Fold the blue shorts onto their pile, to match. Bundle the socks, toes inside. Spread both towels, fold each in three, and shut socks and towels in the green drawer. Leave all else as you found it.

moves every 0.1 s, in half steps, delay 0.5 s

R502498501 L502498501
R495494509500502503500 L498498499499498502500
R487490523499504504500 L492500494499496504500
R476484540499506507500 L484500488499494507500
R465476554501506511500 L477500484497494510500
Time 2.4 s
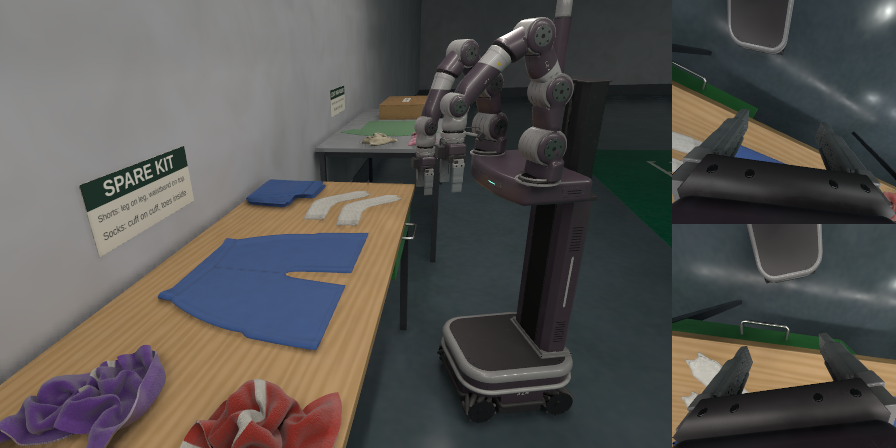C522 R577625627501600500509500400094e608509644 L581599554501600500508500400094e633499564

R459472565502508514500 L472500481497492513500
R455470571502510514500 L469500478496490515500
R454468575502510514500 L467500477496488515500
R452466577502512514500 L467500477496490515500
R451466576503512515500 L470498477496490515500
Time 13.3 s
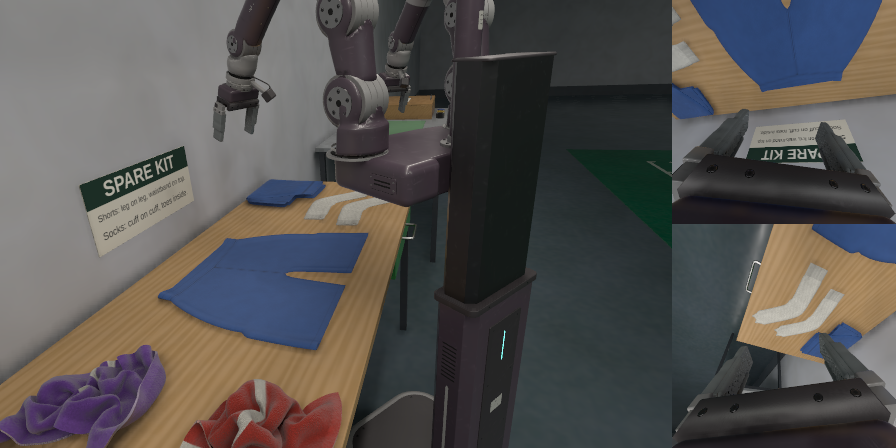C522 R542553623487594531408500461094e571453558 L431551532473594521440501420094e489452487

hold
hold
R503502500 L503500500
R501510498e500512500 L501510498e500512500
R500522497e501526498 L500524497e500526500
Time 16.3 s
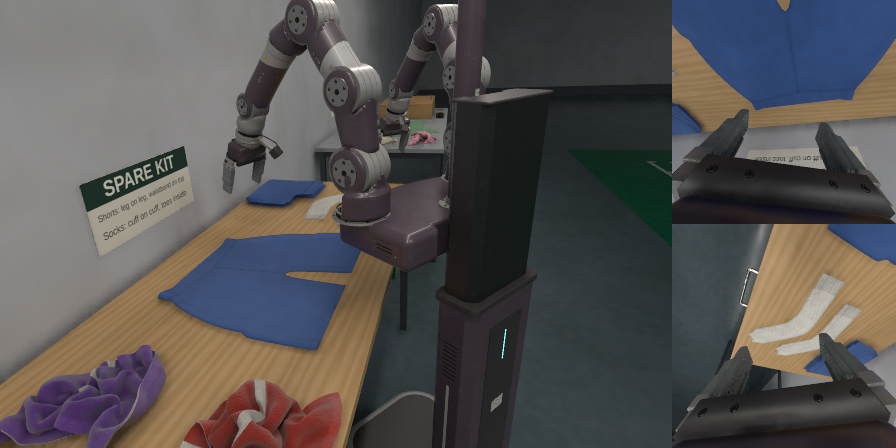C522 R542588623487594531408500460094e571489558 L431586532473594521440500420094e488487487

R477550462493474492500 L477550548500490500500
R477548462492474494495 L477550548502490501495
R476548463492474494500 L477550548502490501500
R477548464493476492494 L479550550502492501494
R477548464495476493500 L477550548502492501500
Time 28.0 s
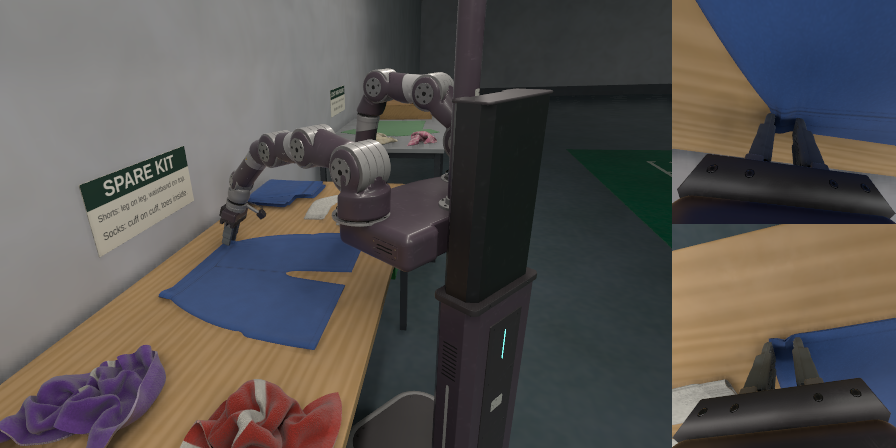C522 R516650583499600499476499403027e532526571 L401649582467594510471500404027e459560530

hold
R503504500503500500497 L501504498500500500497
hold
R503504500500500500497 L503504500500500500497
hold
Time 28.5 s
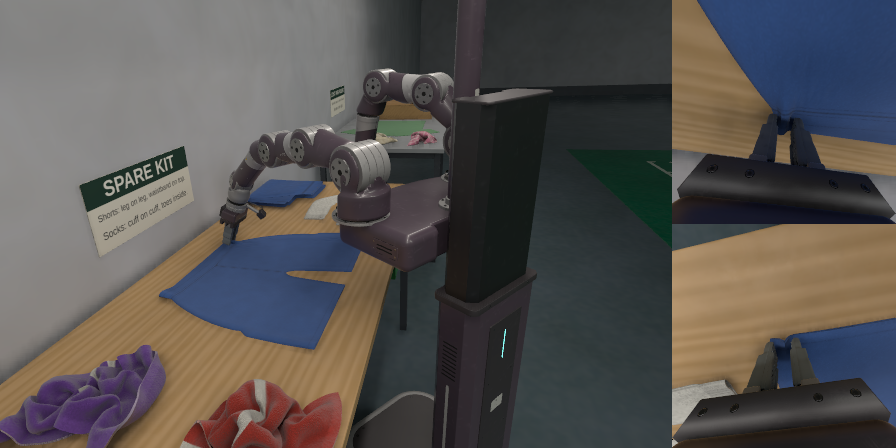C522 R516650583499600499476499403019e532526571 L401649582467594510471500404019e459560531

R503504500500500500496 L501504498500500500497
hold
R503504500500500497496 L501504498500500500496
hold
L501506498500500500495
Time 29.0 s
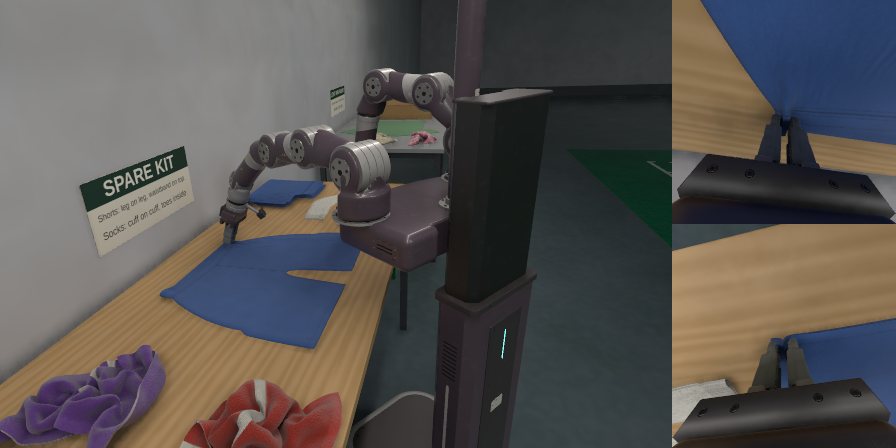C522 R516650583499600500476500403014e532526571 L401649582467594509471499404014e459560531

R503504500500500500500 L501504498500500500495
hold
hold
hold
L501506498
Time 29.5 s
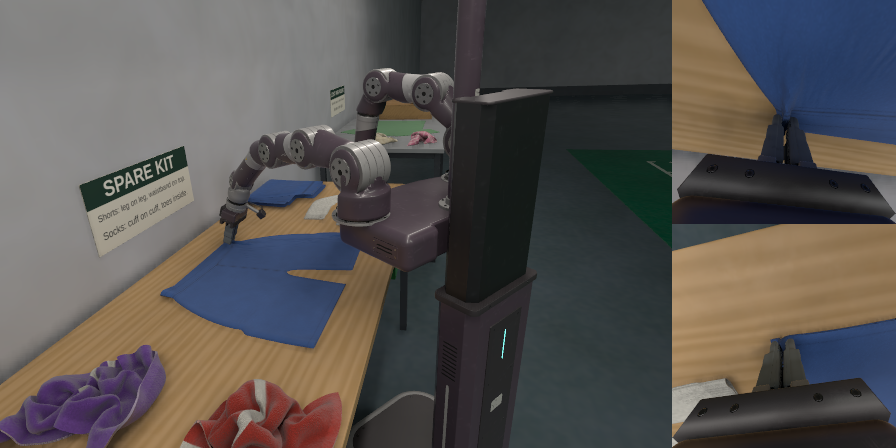C522 R516650583499600500476500403007e532526571 L401649582467594510471500404009e459561531

hold
L502504497
hold
L501506498
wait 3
L502504497
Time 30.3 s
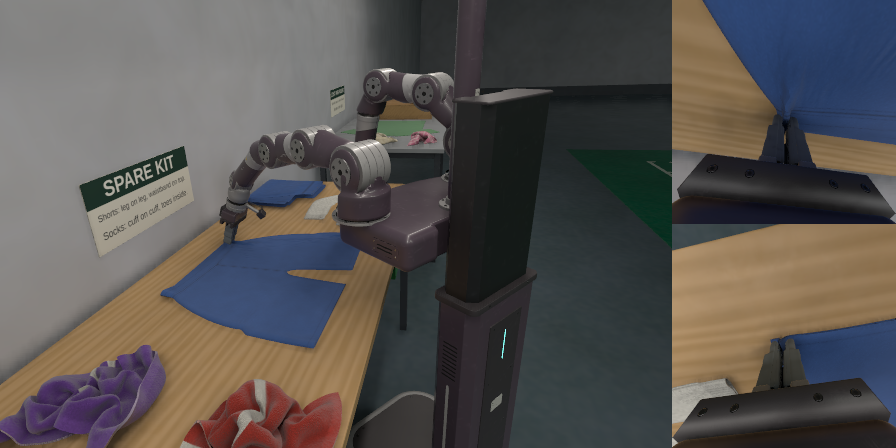C522 R516650583499600500476500403007e532526571 L401649582467594510471500404008e459560531

hold
L501506498
hold
hold
L501504498
hold
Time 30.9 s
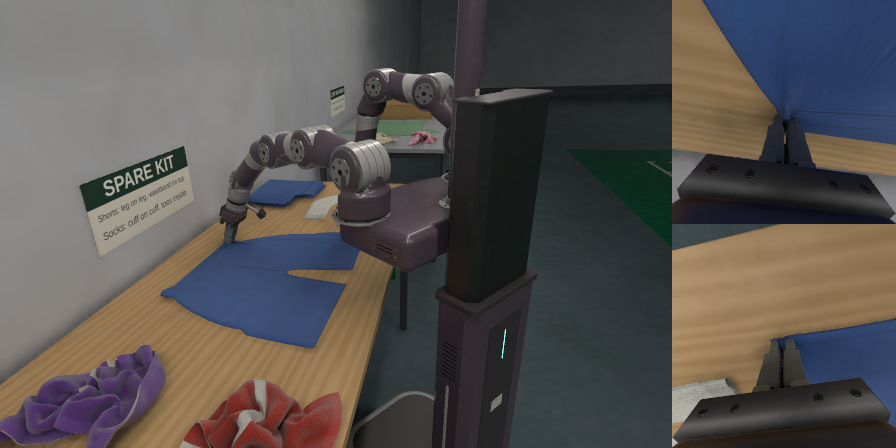C522 R516650583499600500476500403007e532526571 L401649582467594510471500404008e459560531

hold
hold
hold
L501506498
hold
L502504497
hold
L501506498
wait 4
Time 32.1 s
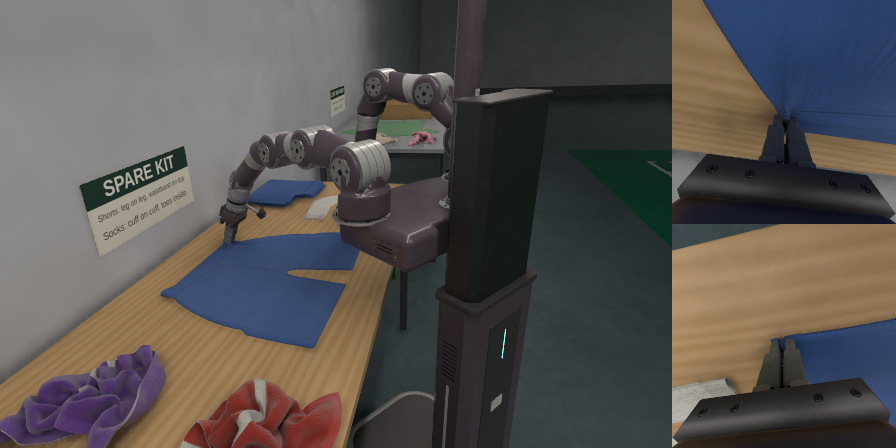C522 R516650583499600500476500403007e532526571 L401649582467594510471500404008e459560531

L502504497
hold
L501506498
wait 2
L501504498
hold
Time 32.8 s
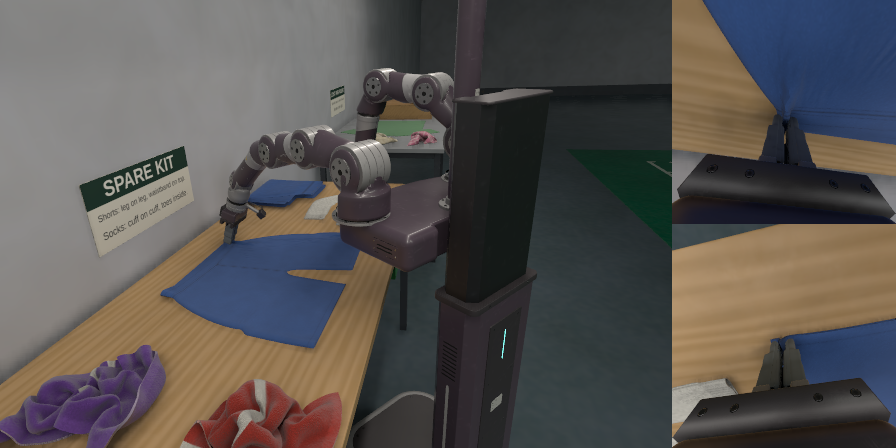C522 R516650583499600500476500403007e532526571 L401649582467594510471500404008e459560531

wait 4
L501506498
hold
L502504497
hold
L501506498
hold
hold
hold
L502504497
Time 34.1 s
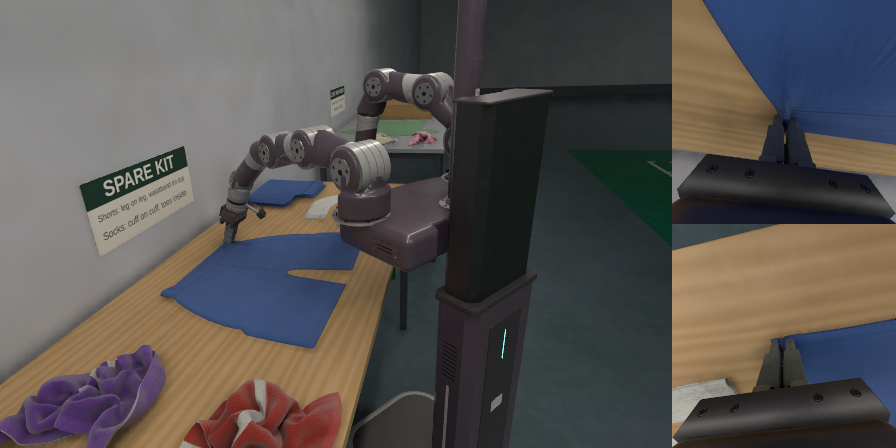C522 R516650583499600500476500403007e532526571 L401649582467594510471500404008e459560531

hold
hold
R502492497 L501498496
R502480494 L502490494
R501466493501498498500 L502478491501500498500
R500456490 L500468490
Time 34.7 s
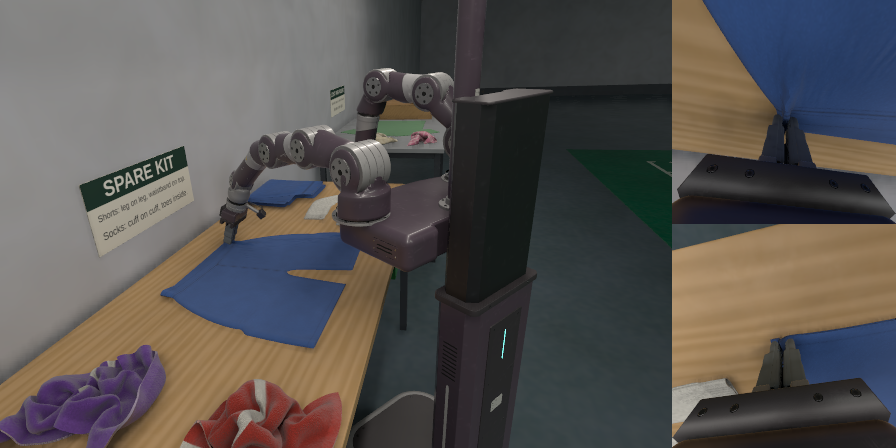C522 R516650583499600500476500403007e532526571 L401649582467594510471500404008e459560531

R498450483 L500464487
R496446479 L501468486
R496446479 L500470484
R496448479 L498470486
R494448478498500499500 L498472486
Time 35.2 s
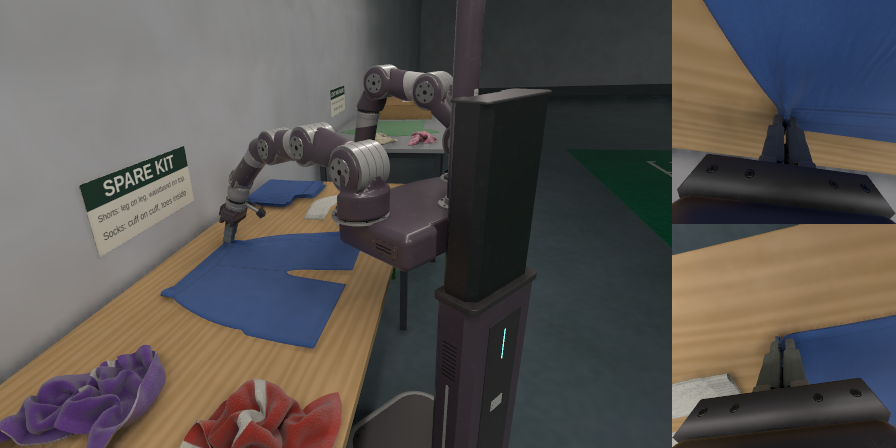C522 R515645583500600500477500403007e533520568 L401647581467594510471500404008e458555530

R494448475 L500472484502500501500
R494450472 L500474484
R493450469 L501474486502500501500
R492450471 L501476486503500502500
R493452469 L498476486504500501500
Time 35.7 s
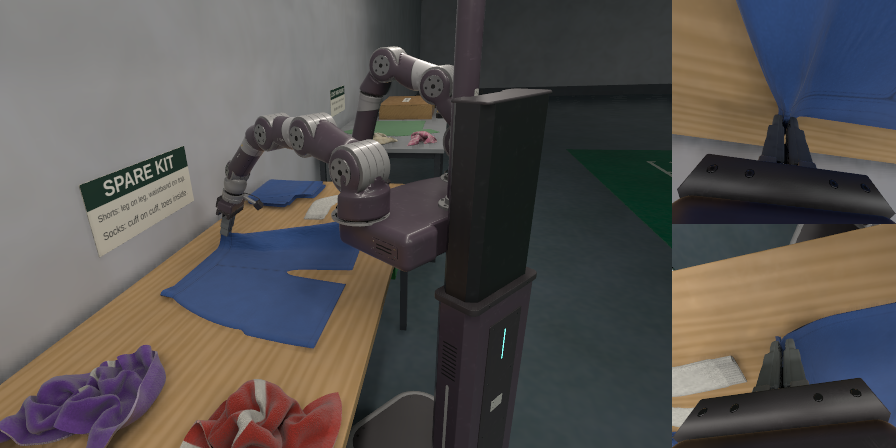C522 R514631577500600501476501403007e538509560 L400639578468594510471500404008e458546528

R493452469 L498478486504500501500
R492452471 L498476486
R493452469 L500476484502500501500
R493452469 L501476486503500502500
R493456467 L501478486504500501500
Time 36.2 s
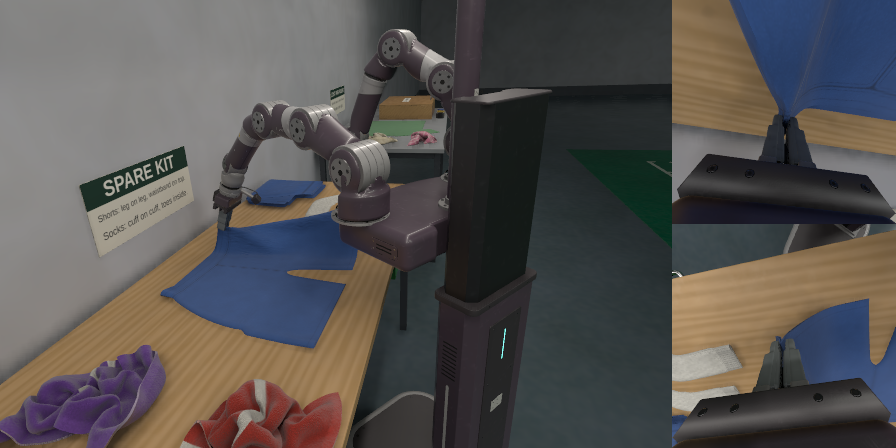C522 R512617570500600500476501403007e543499551 L400632574466593513471502404008e458538525

R492460461 L498480486504498501500
R490464457 L497484485504498501500
R489468453 L500486484504500501500
R489468453 L498484486504500501500
R490468451 L500484484504500501500
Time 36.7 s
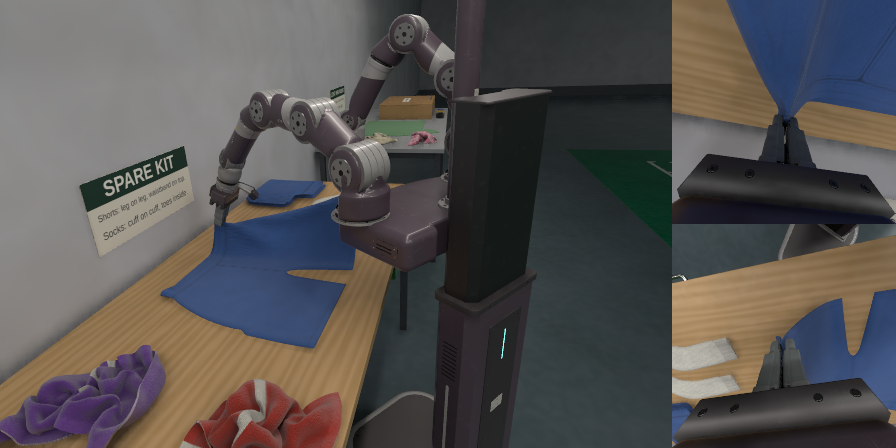C522 R510604562500600501476501403007e549492543 L399627570465592516471505405008e458531521

R490470451 L498484486506500502500
R490470454 L500486484504500501500
R490470457 L500486487504500501500
R492474458 L500486487504500501500
R495480468 L500488490
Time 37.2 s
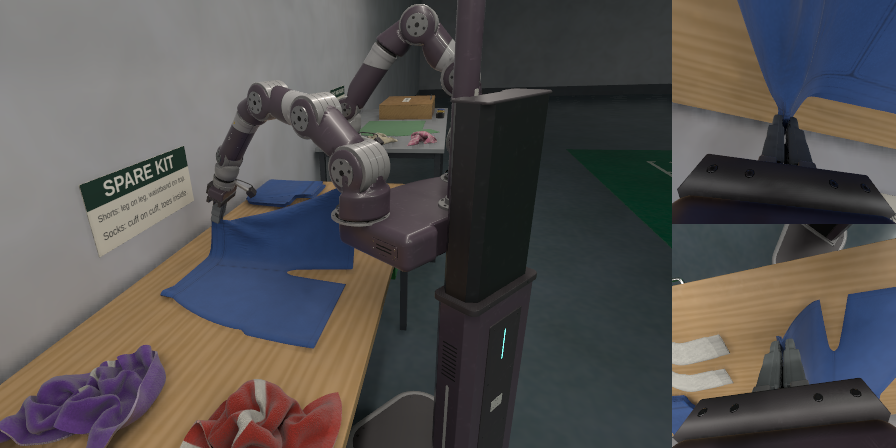C522 R506595550500600501476501403007e553488536 L398623566465592519471509405008e458526517

R497484478 L501492493503500500500
R500490487
L503496500
L503496500
R503498500
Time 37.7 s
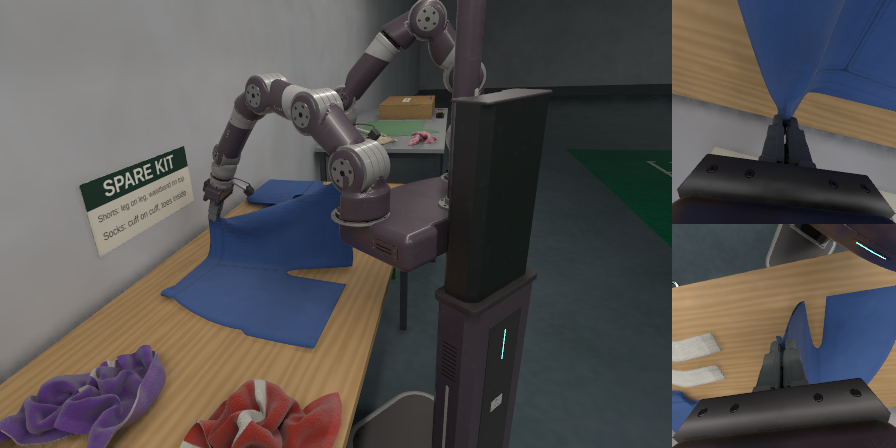C522 R503588538501600501476501403007e556487531 L397620563464590523471513405008e458522514

hold
hold
hold
R504498501 L504498501
hold
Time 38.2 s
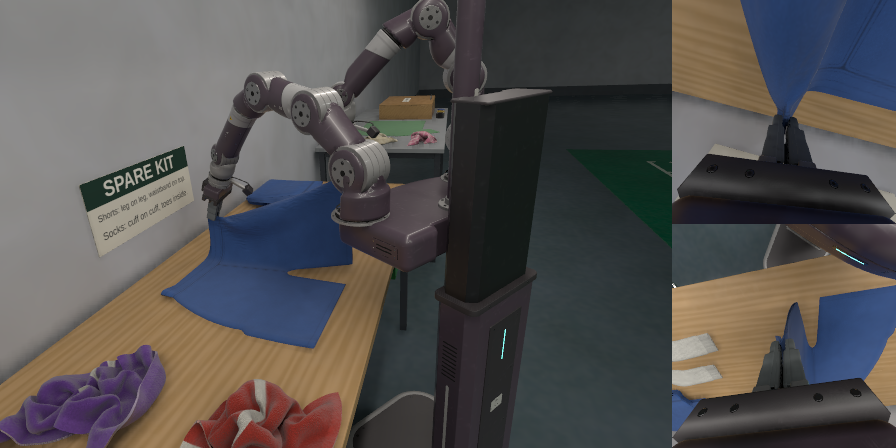C522 R503587536501600500476501403007e556486531 L397619562465590524471514405008e458522514

hold
hold
hold
hold
hold
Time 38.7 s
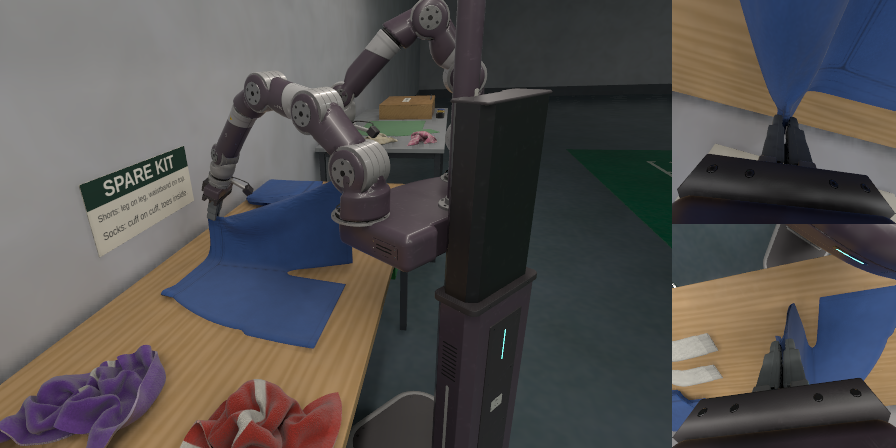C522 R503587536501600500476501403007e556486531 L397619562465590524471514405008e458522514

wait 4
B499501500
B494508500
B485519500
B476531500
B470540500
B465545501
B464546501
B465545500
B470540500
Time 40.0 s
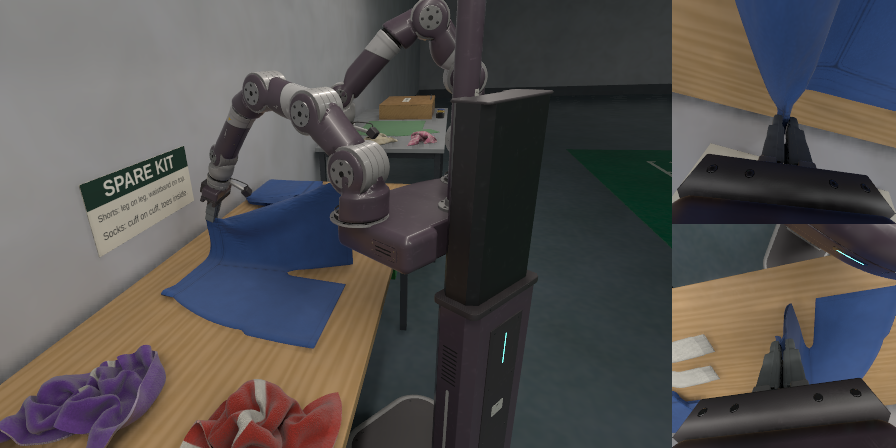C522 R501587529500600500476500403007e554486522 L396619555464590524471513405008e456521505

L502498504 B476531500
B485520500
hold
hold
hold
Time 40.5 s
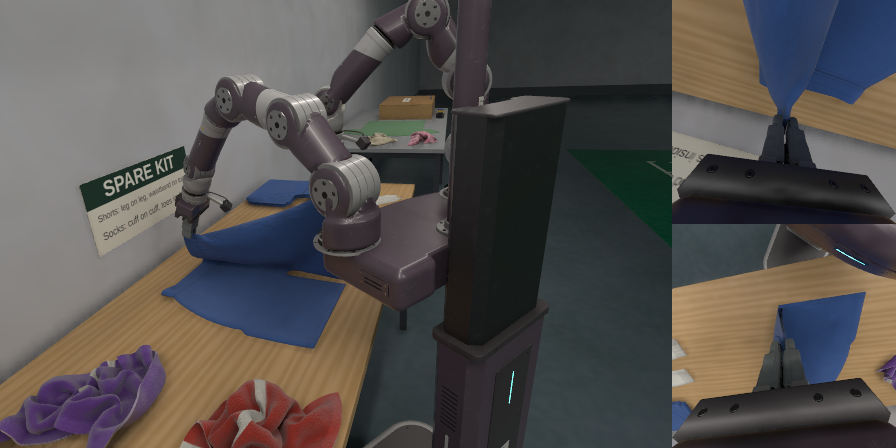C522 R493587497501600501476501403007e547486493 L388619523465590525471514405008e449522476

hold
hold
hold
hold
hold
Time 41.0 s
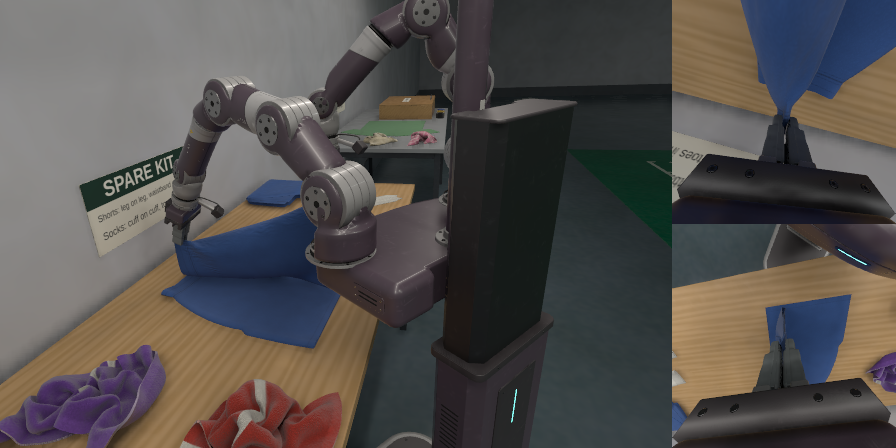C522 R492587493500600500476500403007e545486487 L386619519464590524471514405008e447522470

hold
hold
R503498500 L503496500
R503498502 L503496502 B499502500
R505498507 L505498507 B498503500
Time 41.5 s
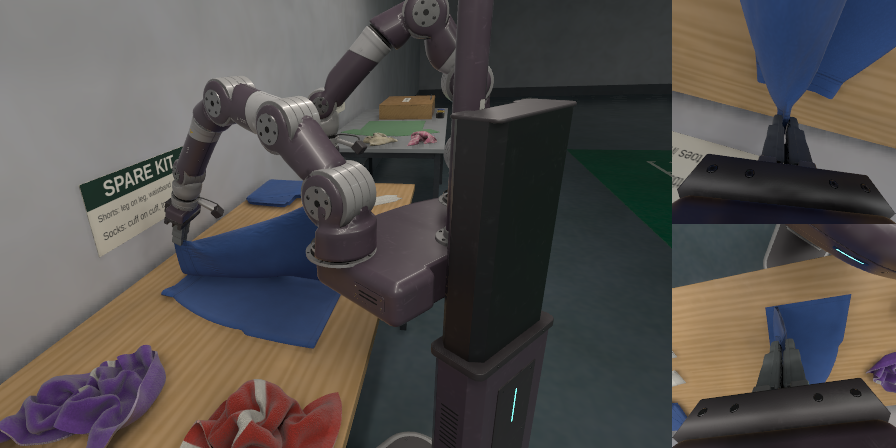C522 R492587492501600500476501403007e545486487 L386619518465590524471514405008e447522470

R505498507 L504498508 B497504500
R505498509 L505498509 B496504500
R507498513 L506496512 B495505500
R508498516 L506498515 B495507500
R509498517 L506498518 B494508500
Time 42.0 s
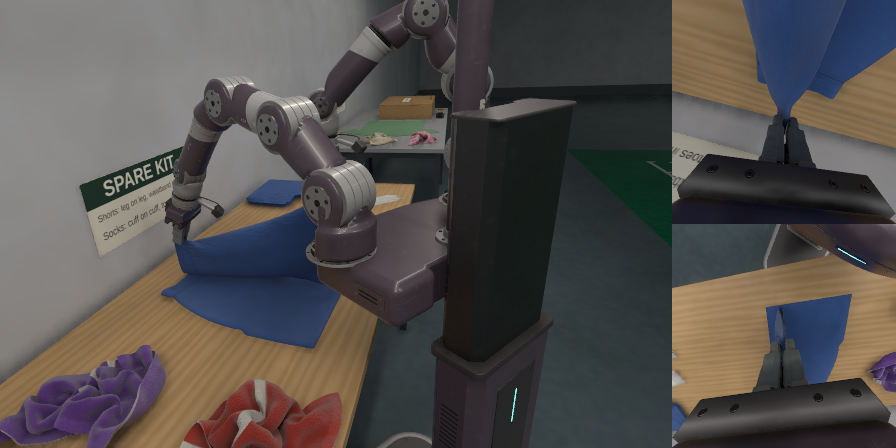C522 R492587492500600500476500403007e545486486 L386619518464590524471514405008e447522469

R508498519 L508498519 B494508500
R507498521 L508496522 B493509500
R510498523 L509496525 B492510500
R510498526 L509498525 B492510500
R510498526 L509496525 B491511500
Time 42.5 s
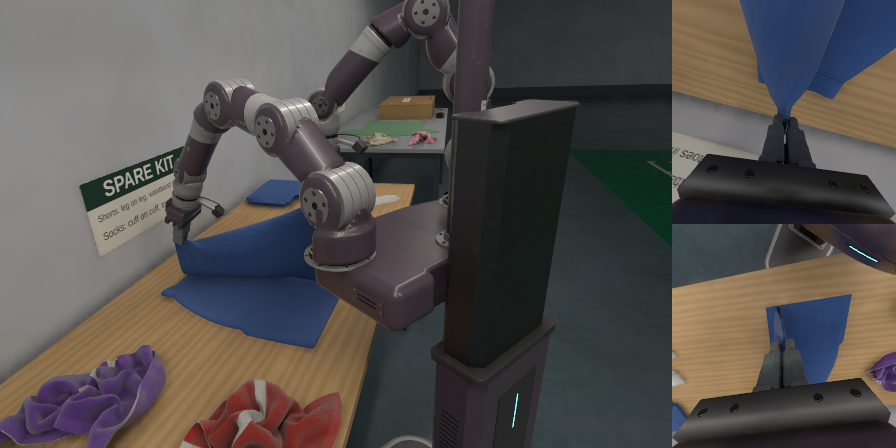C522 R492587492500600500476500403007e545486484 L386619518464590524471514405008e447523467

R509498527 L509498527 B491512500
R511498529 L511498529 B490512500
R511498529 L511498529 B490512500
R512498530 L511498531 B490513499
R511498531 L511496531 B490513499
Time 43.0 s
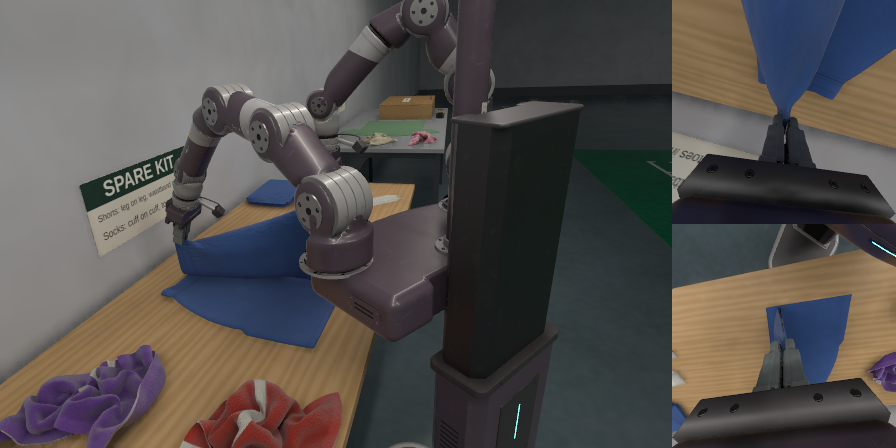C522 R492587492500600500476500403007e544486479 L386619518464590524471514405008e447526464

R510498533 L511498531 B490513500
R511498531 L509498530 B490513500
R511498531 L511496531 B489514500
R511498531 L511496531 B489514500
R512498530 L509498530 B490513500
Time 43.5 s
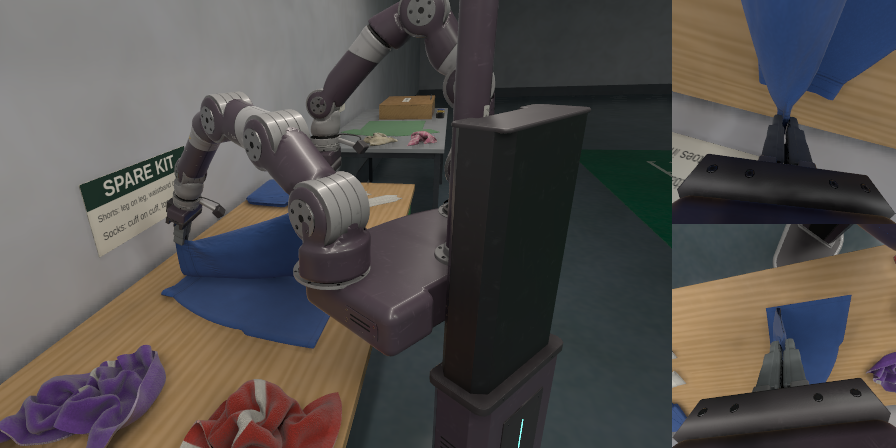C522 R492587492500600500476500403007e543486474 L387619518464590524471514405008e446529460

R512498530 L509498530 B490513500
R511498531 L511500531 B490513500
R509498530 L509496530 B490512500
R509498527 L509496527 B491511500
R510498526 L510496526 B491511500
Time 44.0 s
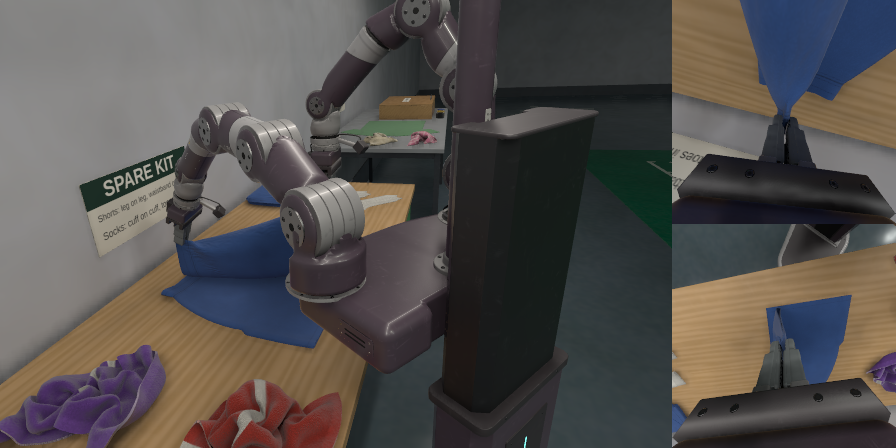C522 R492587492500600500476500403007e541486468 L387619518464590524471514405008e446534456

R510498526 L509498525 B492511499
R510498523 L507498523 B492510499
R507498521 L508500522 B492509500
R508498519 L508498519 B493509500
R509498517 L508496516 B494508500
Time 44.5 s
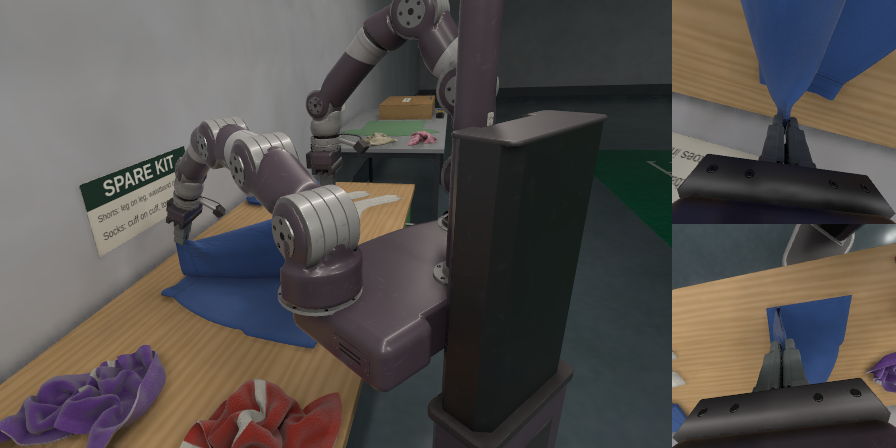C522 R493587492500600500476500403007e539487463 L387619518464590524471514405008e445541452

R506498515 L506496515 B495507500
R505498514 L506500512 B495506500
R506498512 L504498511 B496505500
R507498508 L504498508 B497504500
R505498504 L503496505 B498503500
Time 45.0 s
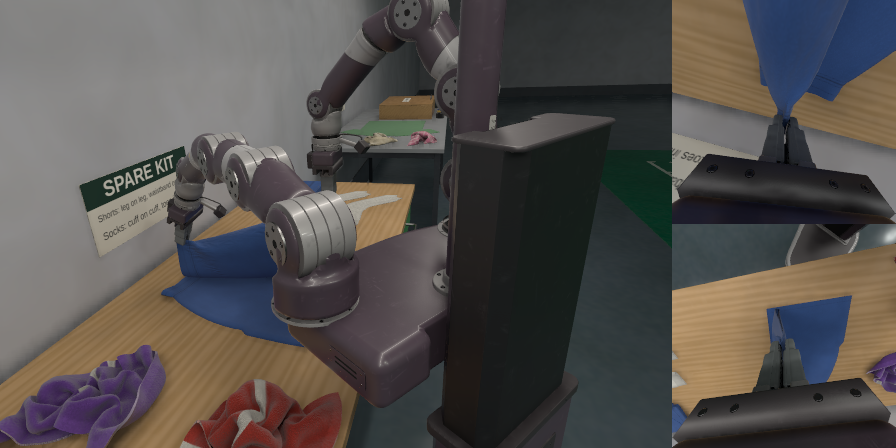C522 R493587492500600500476500403007e537488460 L387619518464590524471514405008e445547449

R503498502 L503498502
B499501500
hold
hold
hold
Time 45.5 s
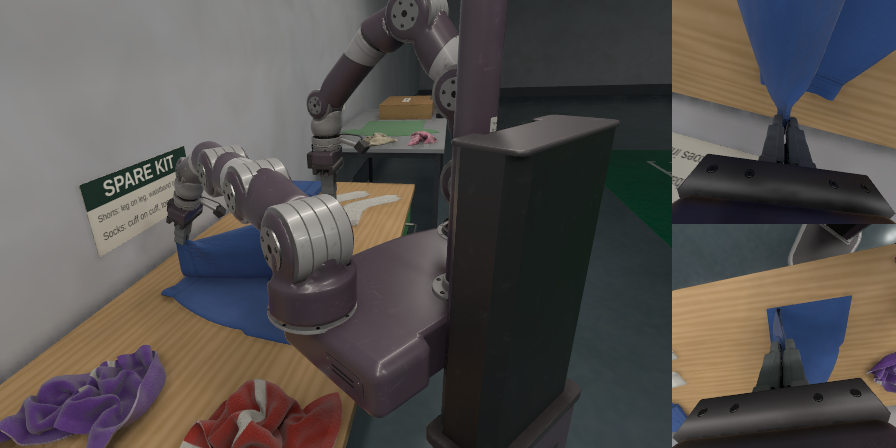C522 R493587492500600500476500403007e536488458 L387619518464590524471514405008e444553447

L502498497
hold
hold
hold
hold
